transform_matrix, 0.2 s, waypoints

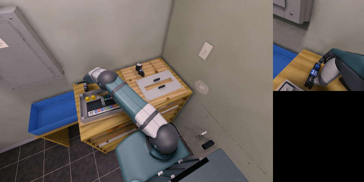R 764 308 95, 3 37 -93, 100 -9 0, 26, tips 15 18 124, 15 74 125, 6 43 64. Base. Head -24 54. Camera 8 143 870, 54 -24 -81, -41 -91 0
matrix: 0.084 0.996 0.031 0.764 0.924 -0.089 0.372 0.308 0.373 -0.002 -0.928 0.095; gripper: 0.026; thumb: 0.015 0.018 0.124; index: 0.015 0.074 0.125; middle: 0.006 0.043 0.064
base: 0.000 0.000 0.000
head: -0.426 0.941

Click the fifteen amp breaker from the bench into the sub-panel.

matrix: 0.084 0.996 0.031 0.752 0.924 -0.089 0.371 0.303 0.373 -0.002 -0.928 0.131; gripper: 0.011; thumb: 0.016 0.029 0.122; index: 0.016 0.064 0.124; middle: 0.006 0.045 0.063
head: -0.425 0.940
